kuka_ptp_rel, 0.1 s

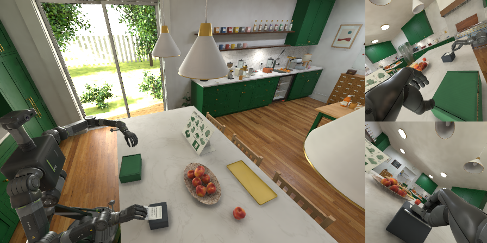R joints 4 36 7 97 13 -16 22, 565 -453 103, 78 -11 -62, 61 -8 79, 0, tips 15 43 123, 20 54 125, 3 53 125, -12 49 121, -28 52 110. L joints 79 47 -81 84 128 -38 -38, 557 111 179, 5 -49 -87, -55 71 -43, 40, tips 15 -20 124, 21 -74 125, 4 -74 125, -12 -75 122, -27 -77 109. Torso joints 382. Base. Camera 613 -997 1042, 30 80 -53, 93 -36 -1

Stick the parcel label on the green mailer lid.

R: PTP_REL {A1 0.53, A2 0.90, A3 0.11, A4 1.08, A5 0.59, A6 -1.65, A7 0.33}
R: SET_thumb({thumb_x -0.8, thumb_y -0.9, thumb_z 1.1})
L: PTP_REL {A1 -0.02, A2 -0.06, A3 0.01, A4 -0.10, A5 0.02, A6 -0.04, A7 -0.04}
